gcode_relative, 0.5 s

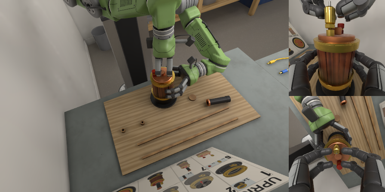R 494 8 186, 0 0 -100, 89 -46 0, 20, tips 18 -18 131, 18 18 131, -18 17 130, -18 -18 131. L 490 -1 100, 0 -100 -4, -100 0 0, 79, tips 18 45 146, 18 -50 147, -18 -50 146, -18 45 146. Base. Camera 880 -155 620, -58 10 -81, 35 93 -13

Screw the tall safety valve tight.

T1 G91 G1 X17.6 Y2.5 Z-0.1 A0.1 B0.2 C62.7 S20.1
T2 G91 G1 X0.0 Y0.0 Z0.0 A0.0 B0.0 C0.0 S64.1
